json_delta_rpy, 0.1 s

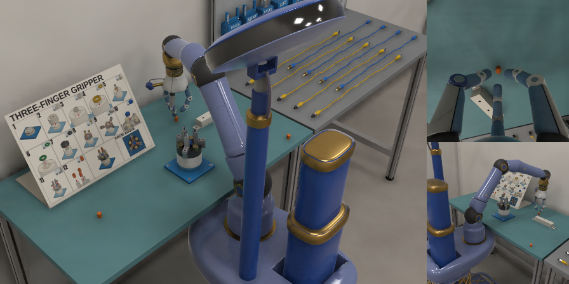R 547 -159 51, -1 0 -100, 53 -85 0, 26, tips 0 -21 147, 18 11 146, -18 10 146. Base. Camera -679 967 1170, 54 -58 -61, -73 -68 1

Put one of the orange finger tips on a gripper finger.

{"arm": {"position": {"x": 0.0, "y": 0.0, "z": -0.9}}}
